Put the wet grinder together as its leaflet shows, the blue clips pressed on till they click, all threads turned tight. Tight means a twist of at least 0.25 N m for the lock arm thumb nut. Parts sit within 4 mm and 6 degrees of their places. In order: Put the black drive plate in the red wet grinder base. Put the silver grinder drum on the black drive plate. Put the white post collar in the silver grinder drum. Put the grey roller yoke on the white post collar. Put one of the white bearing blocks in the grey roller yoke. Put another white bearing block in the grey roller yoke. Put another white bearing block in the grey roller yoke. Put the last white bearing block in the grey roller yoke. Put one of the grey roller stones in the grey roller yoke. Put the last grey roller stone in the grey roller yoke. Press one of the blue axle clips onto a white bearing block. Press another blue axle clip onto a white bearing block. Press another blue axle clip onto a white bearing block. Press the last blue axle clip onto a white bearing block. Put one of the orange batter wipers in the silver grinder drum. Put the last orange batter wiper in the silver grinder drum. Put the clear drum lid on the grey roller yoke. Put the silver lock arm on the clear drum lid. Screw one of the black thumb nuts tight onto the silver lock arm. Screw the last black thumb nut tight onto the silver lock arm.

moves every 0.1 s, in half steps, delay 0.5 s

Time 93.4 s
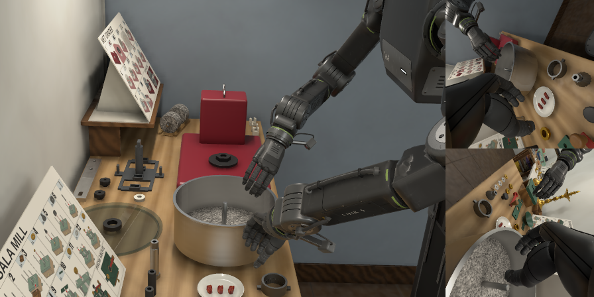C524 R528659543459591505486499401034t513516605i517562605m504563605r490563602l477565592e581613629 L524659477458591504493500400034t513484605i518437605m503437605r490437602l477435592e585574417

hold
hold
R501500504
L503498503
hold
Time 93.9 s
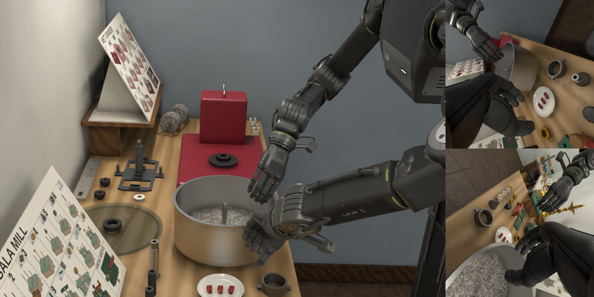C524 R529659538458591504493501400034t513516605i517562605m504563605r490563602l477565592e579613627 L524659477458591504493500400034t513484605i518437605m503437605r490437602l477435592e585574417

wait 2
B501500496
B503500485
B507500469
B511500453
B514500441
R499500504 B515500434
B516500430
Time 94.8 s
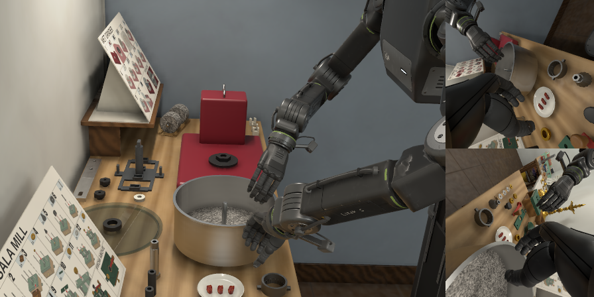C524 R529659541458591505490501401034t513516605i517562605m504563605r490563602l477565592e580613628 L522659480458590505490501401034t513484605i518437605m503437605r490437602l477435592e583574417

B515500430
B514500436
B512500446
B510500459
B506500474
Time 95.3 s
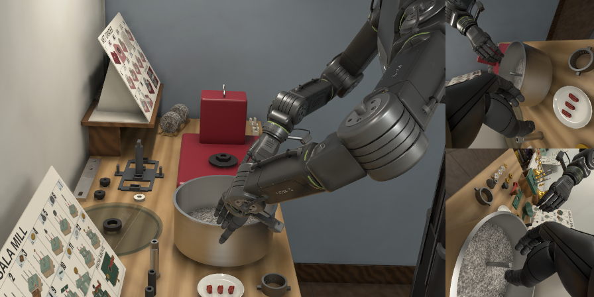C524 R524659561460591513470501405034t513516605i517562605m504563605r490563602l477565592e593613636 L505659502460591513470501405034t513484605i518437605m503437605r490437602l477435592e551574430

hold
hold
hold
hold
hold
